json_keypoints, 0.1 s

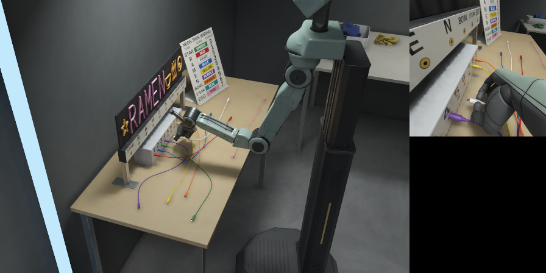R 629 -216 897, 49 6 -87, -30 -93 -23, 0, tips 22 44 128, 25 69 131, 8 53 78, -14 51 69. Base. Camera 323 1687 2305, 7 -81 -59, -100 -9 0
{"arm": {"points": [570.3, -222.4, 1002.0, 631.6, -206.4, 899.7, 625.6, -224.9, 895.1], "thumb": [22.2, 43.8, 128.4], "index": [24.6, 68.7, 130.7], "middle": [8.1, 52.9, 78.1], "ring": [-13.6, 50.6, 69.0]}, "base": [0.0, 0.0, 0.000]}

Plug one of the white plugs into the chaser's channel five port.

{"arm": {"points": [579.1, -222.5, 1000.4, 642.1, -209.4, 898.6, 635.5, -227.7, 894.1], "thumb": [22.3, 47.2, 126.7], "index": [25.4, 64.2, 128.1], "middle": [8.1, 53.1, 77.8], "ring": [-13.7, 51.0, 68.6]}}
